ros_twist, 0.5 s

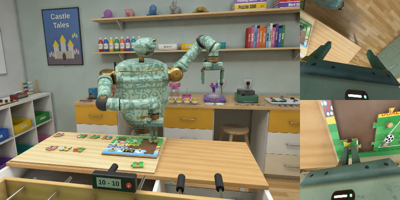R 417 29 44, 0 1 -100, -23 -97 -1, 11. L 354 415 359, 0 0 -100, 0 100 0, 110. Base. Camera 1690 -174 555, -97 14 -21, 15 99 -2

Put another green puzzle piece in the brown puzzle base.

right_twist: {linear: {x: -0.001, y: 0.002, z: -0.019}, angular: {x: 0.00, y: 0.01, z: 0.00}}
right_gripper: {position: 0.000}
left_twist: {linear: {x: 0.000, y: 0.000, z: 0.000}, angular: {x: 0.00, y: 0.00, z: 0.00}}
left_gripper: {position: 0.110}
cmd_vel: {linear: {x: 0.000, y: 0.000}, angular: {z: 0.000}}
